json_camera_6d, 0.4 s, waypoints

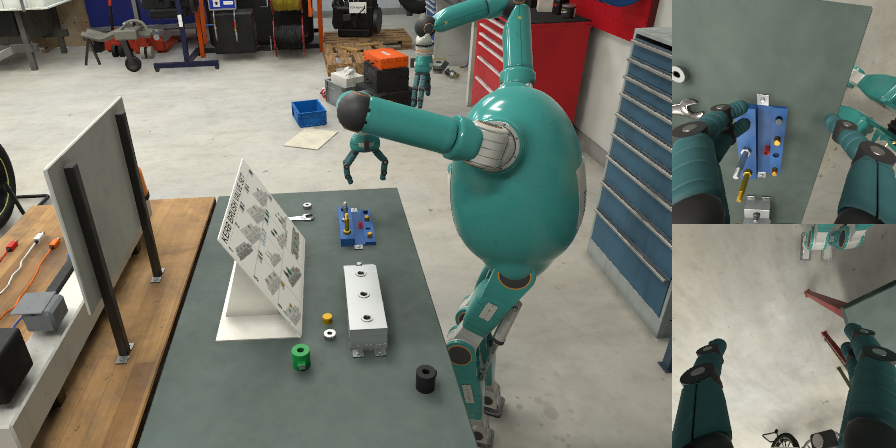R 299 -437 1923, 3 87 49, -39 46 -80, 126, tips 0 -75 146, 12 74 147, -12 74 147. L 91 -146 1722, 4 87 50, 100 -7 5, 85, tips 0 55 146, 12 -47 147, -12 -47 147. Base. Camera 830, -4 -87 -49
{"right": {"position": [0.299, -0.437, 1.923], "rotation": [0.922, 0.161, -0.352, -0.386, 0.463, -0.798], "gripper": 0.126, "thumb": [0.000, -0.075, 0.146], "index": [0.012, 0.074, 0.147], "middle": [-0.012, 0.074, 0.147]}, "left": {"position": [0.091, -0.146, 1.722], "rotation": [-0.082, -0.493, 0.866, 0.996, -0.072, 0.053], "gripper": 0.085, "thumb": [0.000, 0.055, 0.146], "index": [0.012, -0.047, 0.147], "middle": [-0.012, -0.047, 0.147]}, "base": [0.000, 0.000, 0.000]}

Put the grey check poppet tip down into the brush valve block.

{"right": {"position": [0.299, -0.437, 1.923], "rotation": [0.922, 0.161, -0.352, -0.386, 0.464, -0.797], "gripper": 0.126, "thumb": [0.000, -0.075, 0.146], "index": [0.012, 0.074, 0.147], "middle": [-0.012, 0.074, 0.147]}, "left": {"position": [0.090, -0.078, 1.704], "rotation": [0.370, -0.470, 0.801, 0.928, 0.157, -0.337], "gripper": 0.054, "thumb": [0.000, 0.041, 0.146], "index": [0.012, -0.028, 0.147], "middle": [-0.012, -0.028, 0.147]}, "base": [0.000, 0.000, 0.000]}
